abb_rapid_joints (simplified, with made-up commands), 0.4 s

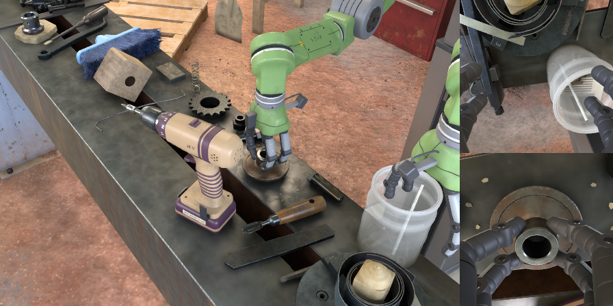R joints -19 2 62 37 135 126 65, 537 -42 921, 0 0 -100, 1 100 0, 19, tips 19 -17 146, 18 18 146, -18 19 146, -18 -17 146. L joints 18 -7 96 28 69 -158 137, 502 336 1082, 1 0 -100, -6 -100 0, 108, tips 18 62 147, 18 -62 147, -18 -62 147, -18 62 147. Torso joints 775. Camera 994 608 1627, -37 -65 -66, -87 49 0
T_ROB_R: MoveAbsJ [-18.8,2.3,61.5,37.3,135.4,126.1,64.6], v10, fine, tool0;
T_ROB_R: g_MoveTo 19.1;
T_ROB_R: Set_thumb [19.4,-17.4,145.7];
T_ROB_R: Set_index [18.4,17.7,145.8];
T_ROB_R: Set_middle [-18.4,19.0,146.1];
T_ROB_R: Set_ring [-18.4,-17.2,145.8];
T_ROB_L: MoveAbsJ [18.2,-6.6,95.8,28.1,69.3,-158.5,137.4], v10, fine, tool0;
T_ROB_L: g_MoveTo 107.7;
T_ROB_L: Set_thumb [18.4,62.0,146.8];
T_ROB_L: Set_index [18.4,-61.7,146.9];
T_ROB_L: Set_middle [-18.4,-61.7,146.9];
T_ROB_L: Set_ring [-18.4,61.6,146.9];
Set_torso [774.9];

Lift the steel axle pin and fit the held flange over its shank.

T_ROB_R: MoveAbsJ [-16.1,4.3,71.5,32.5,126.8,139.0,57.0], v200, fine, tool0;
T_ROB_R: g_MoveTo 4.1;
T_ROB_R: Set_thumb [18.5,5.1,134.8];
T_ROB_R: Set_index [18.4,-13.4,129.7];
T_ROB_R: Set_middle [-18.4,-13.4,129.7];
T_ROB_R: Set_ring [-18.4,13.7,129.6];
T_ROB_L: MoveAbsJ [15.8,-12.0,95.9,36.0,70.9,-159.9,123.0], v80, fine, tool0;
T_ROB_L: g_MoveTo 82.3;
T_ROB_L: Set_thumb [18.4,51.8,147.0];
T_ROB_L: Set_index [18.4,-44.1,146.9];
T_ROB_L: Set_middle [-18.4,-44.1,146.9];
T_ROB_L: Set_ring [-18.4,44.1,146.9];
